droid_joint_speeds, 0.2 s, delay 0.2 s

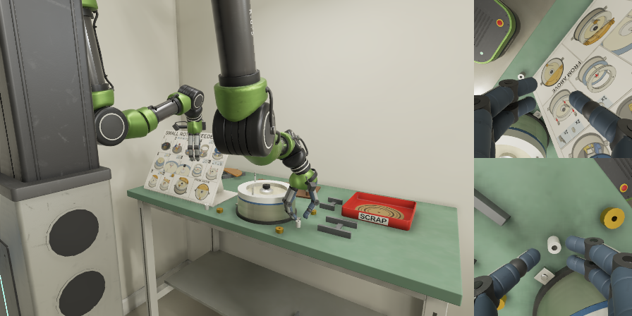R joints -13 8 75 -32 -64 -115, 538 -158 45, -6 4 -100, -74 66 7, 26, tips 0 -22 145, 12 21 147, -12 21 147. L joints 2 0 109 -21 -75 -148, 512 273 193, 0 0 -100, 82 57 0, 34, tips 0 26 145, 12 -25 147, -12 -25 147. Torso joints 826. Base. Camera -270 -506 409, 79 58 -20, 59 -80 -1

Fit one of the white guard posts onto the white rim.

[0.00, 0.02, -0.12, -0.02, 0.09, 0.11, 0.79, 0.000, 0.000, 0.000, 0.000, 0.000, 0.000, 0.000, 0.000, 0.000, 0.00, 0.00, 0.00, 0.00, 0.00, 0.00, 0.74, 0.000, 0.000, 0.000, 0.000, 0.000, 0.000, 0.000, 0.000, 0.000, 0.000, 0.000, 0.000, 0.00]
